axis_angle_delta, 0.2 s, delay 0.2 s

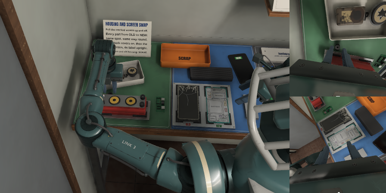R 349 -28 136, 30 51 -81, 86 -51 -1, 57. L 532 407 38, 0 0 -100, -23 -97 0, 27. Base. Camera -308 417 1010, 62 -11 -77, -17 -98 0

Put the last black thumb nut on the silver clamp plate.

right position: 0.0 0.0 0.0; rotation: 0.50 0.15 -0.85 0.1
left position: 0.0 0.0 -0.5; rotation: 0.26 -0.73 -0.64 0.1
base: 0.0 0.0 0.0
